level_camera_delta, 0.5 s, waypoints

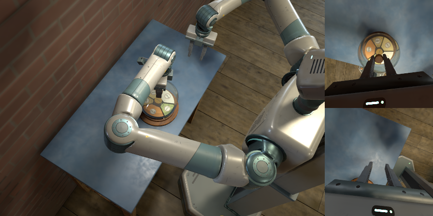R 241 1108 840, 0 100 0, 94 0 -34, 48. L 66 1096 625, 0 100 -1, 9 0 100, 31. Camera 1255, 6 89 44, 100 -7 0

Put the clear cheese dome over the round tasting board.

R500500500500500500500 L500535502500500501494
